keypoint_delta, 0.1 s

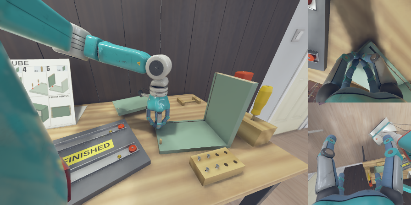R 482 -238 -258, 0 100 0, -70 0 72, 126, tips 0 -73 123, 72 0 123, 0 72 123, -72 0 123. L 13 253 330, -1 100 0, -10 0 99, 6, tips 0 9 124, 9 0 124, 0 -10 123, -10 0 124. Base. Head 46 26. Camera 292, 0 43 90, 100 0 0

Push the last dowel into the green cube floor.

R500500500i500500500r500500500 L500492500499499506500499493t500503499i502500499m500497499r497500499 B500500500 E500500
